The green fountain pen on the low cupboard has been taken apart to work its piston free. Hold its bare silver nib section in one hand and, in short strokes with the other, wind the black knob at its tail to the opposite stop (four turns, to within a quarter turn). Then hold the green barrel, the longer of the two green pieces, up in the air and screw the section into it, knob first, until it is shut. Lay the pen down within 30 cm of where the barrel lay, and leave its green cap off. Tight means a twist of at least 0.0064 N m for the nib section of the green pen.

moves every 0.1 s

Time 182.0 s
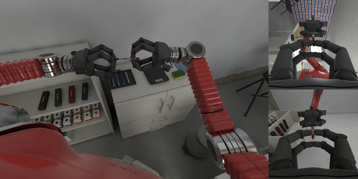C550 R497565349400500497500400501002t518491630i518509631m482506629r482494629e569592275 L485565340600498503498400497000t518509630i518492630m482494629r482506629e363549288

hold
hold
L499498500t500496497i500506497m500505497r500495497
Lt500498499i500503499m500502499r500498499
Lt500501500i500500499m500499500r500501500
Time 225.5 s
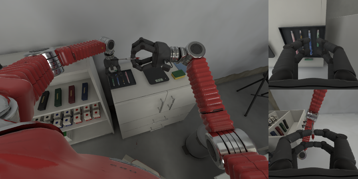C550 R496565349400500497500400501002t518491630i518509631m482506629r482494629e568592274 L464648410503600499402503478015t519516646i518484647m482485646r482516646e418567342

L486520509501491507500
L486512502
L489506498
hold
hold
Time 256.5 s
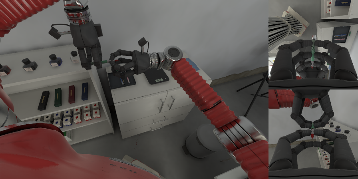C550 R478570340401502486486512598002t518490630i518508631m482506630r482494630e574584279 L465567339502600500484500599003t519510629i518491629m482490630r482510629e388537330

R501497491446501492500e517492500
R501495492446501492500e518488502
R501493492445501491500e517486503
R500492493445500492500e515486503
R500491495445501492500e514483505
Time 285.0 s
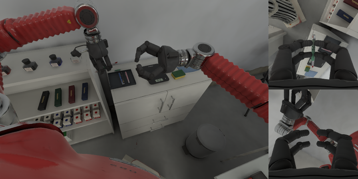C550 R502564335401502486513556418017t518483631i518517631m482517631r482483631e602568274 L464594362501600500437501578003t519510629i518491630m482490629r482510630e387544329

R506500495e505501496 L507540537501477500500
L507540537501476500500
R500499499 L507541537501476500500
L508541538501476500500
L508541538500476500500
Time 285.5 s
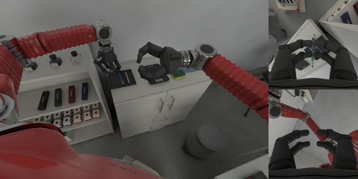C550 R503564335401502485513556419017t518483631i518517631m482517631r482483631e604569273 L467616382501600500411501545003t519510629i518491630m482490629r482510630e398553335

L508540537500476500500
L508540537501477500500
L508539536502477500500
L507539536501477500500
L507539536501477501500
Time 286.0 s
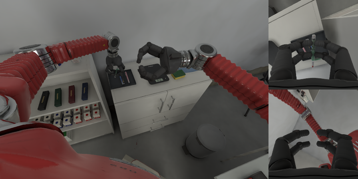C550 R503564335401502485513556419017t518483631i518517631m482517631r482483631e604569273 L471638401500600499400500505003t519510629i518491630m482490629r482510630e414564341

L505540533501479501500
L503538527501482500500
L497535518501487500500
L493531509502492500500
L488530502502496500500
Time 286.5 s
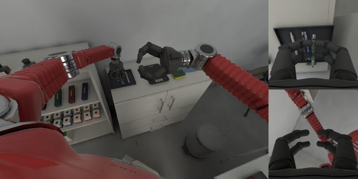C550 R503564334401502485513556419017t518483631i518517631m482517631r482483631e603569273 L470657411499600500402499480003t519510629i518491630m482490629r482510630e431572343

L486528498
L488525496
L491519497
L495514498
L499509499
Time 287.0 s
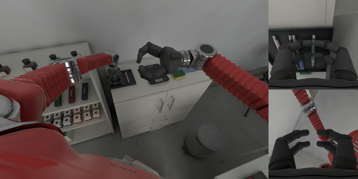C550 R503564335401502485513556419017t518483631i518517631m482517631r482483631e603569273 L465669410500600500402500480003t519510629i518491630m482490629r482510630e434577341

L500506499
L500504499
hold
hold
Lr501490494
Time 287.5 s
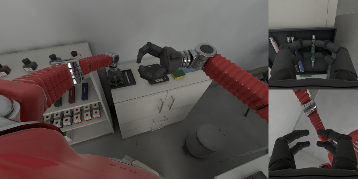C550 R503564335401502485513556419017t518483631i518517631m482517631r482483631e603569273 L465671410500600500402500480003t519510629i518491630m482490629r482510630e435578341

hold
Lt500498499i500505497m500507496r500492495
Lt500499500i500502499m500502499r500497499
Lt500501500i500499500m500499500r500501500
hold
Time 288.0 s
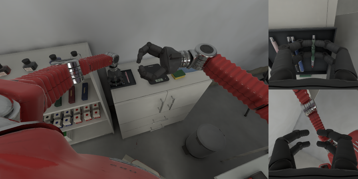C550 R503564335401502485513556419017t518483631i518517631m482517631r482483631e603569273 L465671410500600500402500480005t519511630i518490630m482489630r482511630e435578341

Lt500501500i500499500m500499500r500501500
Lt500501500i500499500m500499500r500501500
Lt500504500i500496500m500497500r500503500
Lm500497500r500504500
Lr500502500
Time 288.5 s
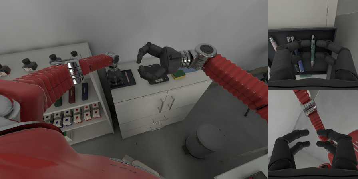C550 R503564334401502485513556419017t518483631i518517631m482517631r482483631e603569273 L465671410500600500402500480012t519515630i518486630m482486630r482514630e435578341

Lr500501500
Lt500500501i500499501m500499501
Li500499501m500499501r500501501
Lt500500501
Li500499500m500499500
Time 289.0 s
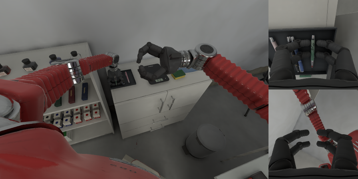C550 R503564335401502485513556419017t518483631i518517631m482517631r482483631e603569273 L465671410500600500402500480014t519515631i518485631m482485630r482515631e435578341

hold
L499496500
L500493499
L500487499
L501481499
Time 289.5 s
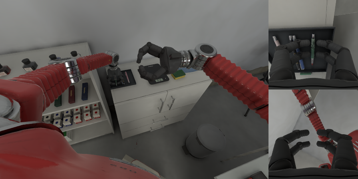C550 R503564335401502485513556419017t518483631i518517631m482517631r482483631e603569273 L465667410499600500402500480015t519515631i518485630m482485630r482515631e433577341

L506472497
L513465495
L520459494
L523458492
L522461493
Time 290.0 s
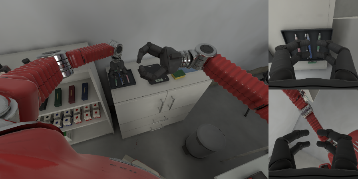C550 R503564335401502485513556419017t518483631i518517631m482517631r482483631e603569273 L474649408499600501402500480015t519515631i518485630m482485630r482515631e426571343

L518468494
L512477496e500489504
L507486497
L503493498
hold
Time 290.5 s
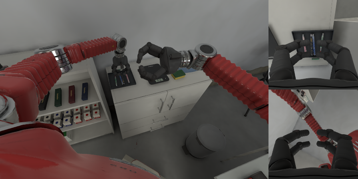C550 R503564335401502485513556419017t518483631i518517631m482517631r482483631e603569273 L479641406499600500402500480015t519515631i518485630m482485630r482515631e426566345

hold
hold
hold
hold
hold
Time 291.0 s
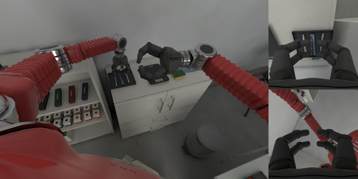C550 R503564335401502485513556419017t518483631i518517631m482517631r482483631e603569273 L479641406500600500402500480015t519515631i518485630m482485630r482515631e426566345

hold
hold
hold
hold
hold
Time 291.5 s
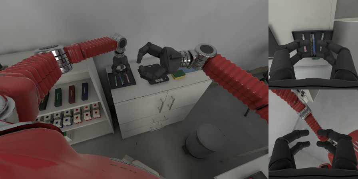C550 R503564335401502485513556419017t518483631i518517631m482517631r482483631e603569273 L479641406500600500402500480015t519515631i518485630m482485630r482515631e426566345

hold
hold
hold
hold
hold
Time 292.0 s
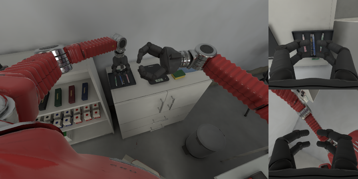C550 R503564335401502485513556419017t518483631i518517631m482517631r482483631e603569273 L479641406500600500402500480015t519515631i518485630m482485630r482515631e426566345

done
